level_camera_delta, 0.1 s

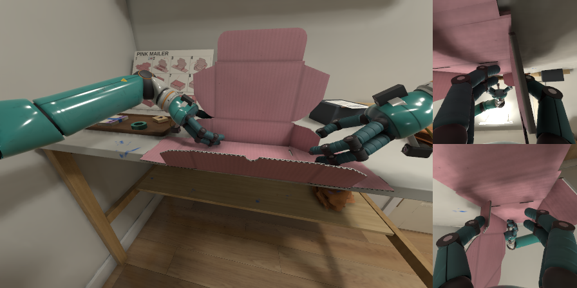R 212 141 265, -70 64 32, -41 1 -91, 67, tips 0 -43 146, 12 41 146, -12 41 147. L 8 162 359, 83 52 -21, 32 -13 94, 26, tips 0 25 146, 12 -16 144, -12 -19 146. Base. Head 12 28. Camera 987, 0 47 88, 100 0 0

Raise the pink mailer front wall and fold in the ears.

R467498494500500500498t500502500i500500500m500500500 L499510500500500501499t500498499i500497502m500500500 B500500500
